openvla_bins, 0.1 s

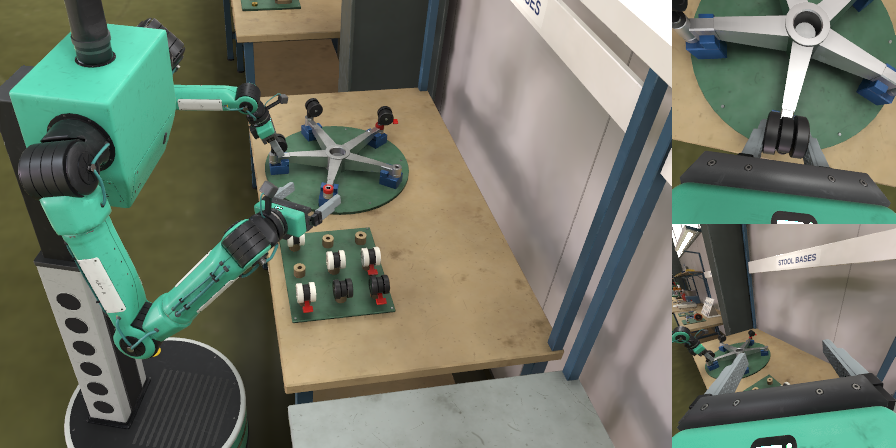R -50 -61 1424, 57 -47 67, 82 24 -52, 110. L -180 -238 2141, 38 62 68, 24 65 -72, 45. Base. Camera 1329, 3 -75 -66

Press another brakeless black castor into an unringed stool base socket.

128 128 128 128 128 128 255 128 128 128 128 128 128 69 128 128 128
